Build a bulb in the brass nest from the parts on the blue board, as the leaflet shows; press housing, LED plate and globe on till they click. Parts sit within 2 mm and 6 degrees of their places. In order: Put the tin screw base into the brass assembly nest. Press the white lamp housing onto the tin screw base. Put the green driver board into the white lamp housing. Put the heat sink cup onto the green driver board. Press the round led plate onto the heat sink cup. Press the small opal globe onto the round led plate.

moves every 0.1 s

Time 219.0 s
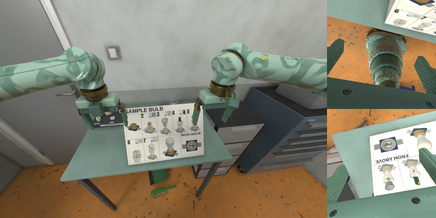C537 R546574326500600500401500487110e610525294 L451574322501600500599499513110e392527279

hold
R503499496500504500500
R507498490500509500500
R513496482500518500500 L500499499
R520495475500526500500
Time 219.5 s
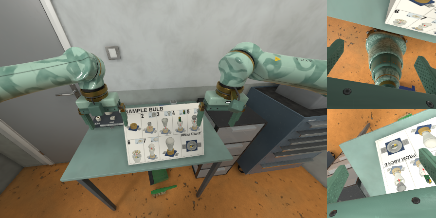C537 R550573320500600500400500508110e613525291 L451574322501600500599499514110e392527279

R523494470500530500500
R524494468499532500500
R525494469499533500500
R524494470499532500500
R520495474499527499500
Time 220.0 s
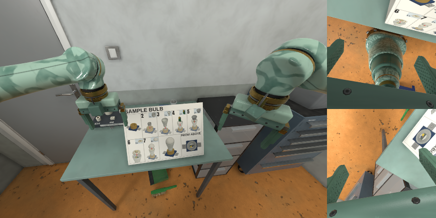C537 R563570304500600500422499563110e626529276 L451574322501600500599499514110e392527279

R514497480499519499500
R508498489500511500500
R503499496
hold
hold
hold
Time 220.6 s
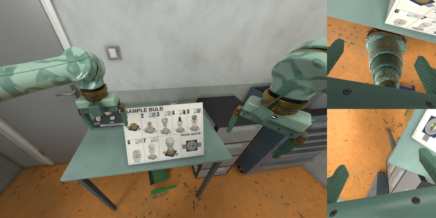C537 R566569300500600500432500573110e629531270 L451574322501600500599499514110e392527279

B502499503
B505498509
B508497514
B512496519
L500500500 B515495524
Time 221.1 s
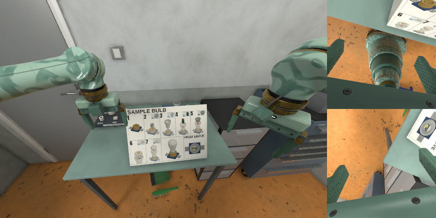C537 R566569300500600500432500573110e629531270 L451574322501600500599500513110e392527280

B518494529
B520493533
B522492537
B525492540
B527492543
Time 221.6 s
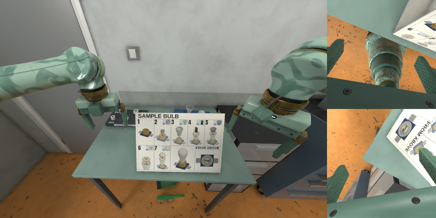C537 R566569300500600500432500573110e629531271 L451574322500600500599500514110e391527280

B527491545
B528491546
B529491547
B529490547
B528490546
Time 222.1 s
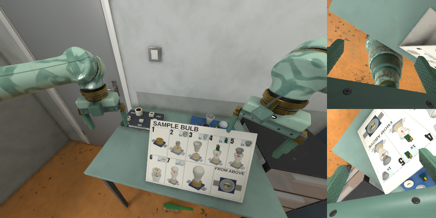C537 R566569300500600500432500573110e629531270 L451574322501600500599499514110e392527279

B527491544
B526492542
B525492540
B522493536
B520494532
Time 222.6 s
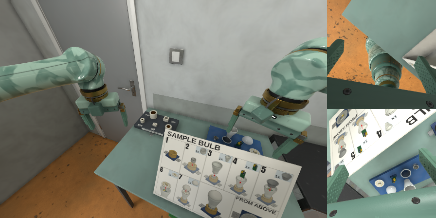C537 R566569300500600500432500573110e629531270 L451575322501600500599499514110e392527279

B518494529
B514495524
B511496518
B508497513
B504498507
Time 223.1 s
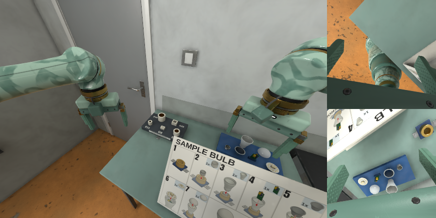C537 R566569300500600500432500573110e629531271 L451574322501600500599499514110e391527279

hold
hold
hold
hold
R503506505500503500460
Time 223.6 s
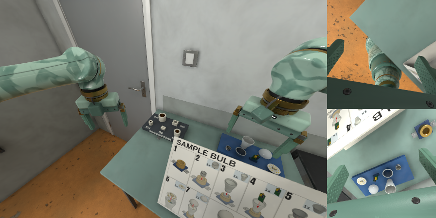C537 R566569300500600500432500573110e629531270 L451574322501600500599499514110e392527279

R508513511500507500460
R513520517500512500460
R517526522500516500468
R518530526500517500500
R518531527501517500500
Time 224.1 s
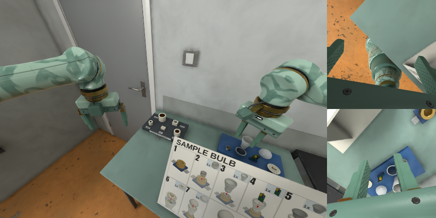C537 R572580309500600500448500585038e631536268 L451574322501600500599499513110e392527279

R519530526501518500500
R519530526501518500500
R519531526501517500500
R519531526501517500500
R518531527500518500500
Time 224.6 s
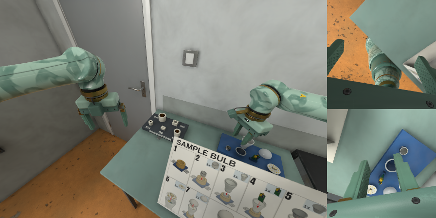C537 R584599324500600500482500598038e630541270 L451574322501600500599499514110e392527279

R518531527500518500500
R518533526501518500500
R517535525501517500500
R515540522501515499500
R512542517501513499500
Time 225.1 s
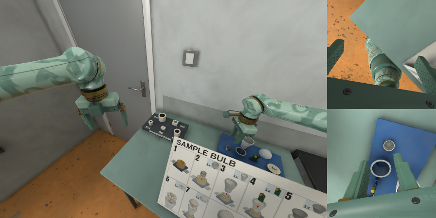C537 R594619338500600499514501599038e626547277 L451574322501600500599500514110e392527279

R506535510501508500500e493509509
R502524504502504500500
R500511501
hold
R499500500
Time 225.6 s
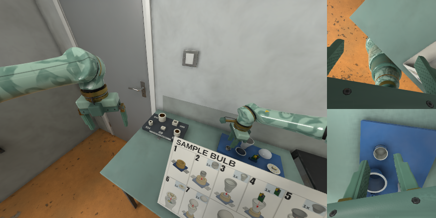C537 R596630341500600500522500597038e624550280 L451575322501600500599500514110e392527280

hold
R500501499
R500508498
R501516498499500501500
R500522499
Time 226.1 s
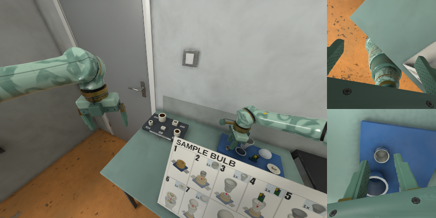C537 R596633341500600500522500597038e623552280 L451575322501600500599499514110e392527280

R500523499
R500514499
R500505500
hold
hold
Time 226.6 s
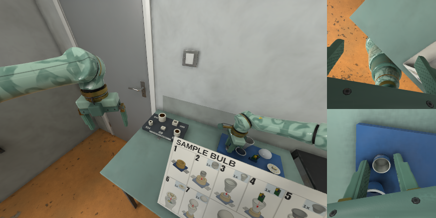C537 R596641341499600499522501597038e622554282 L451575322501600500599500514110e392527279

R500500499500500500462
hold
hold
hold
R500497500
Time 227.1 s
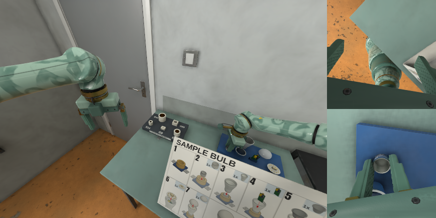C537 R596641340499600499522501597025e622554282 L451575322501600500599500514110e392527279

R500485500
R500472500
R500459499
R497453499
R482461499500499500500
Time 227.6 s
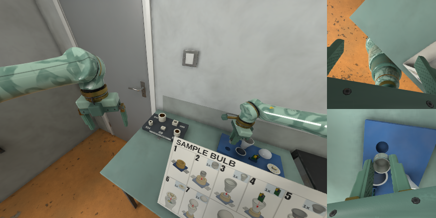C537 R594622341499600500522500597025e625548278 L451575322501600500599500514110e392527280

R466476499499498499500
R455493499499497499500
R450507499500497500500
R450514499500497501500
R450515498500497501500
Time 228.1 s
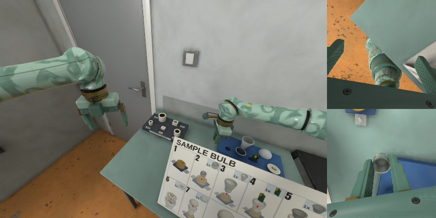C537 R569623340500600499517501599025e617549288 L451575322500600500599500514110e392527279

R450515498500497500500
R451514498501497500500e471509524
R458515498501497501500e475508519
R469514499500498501500
R484511499
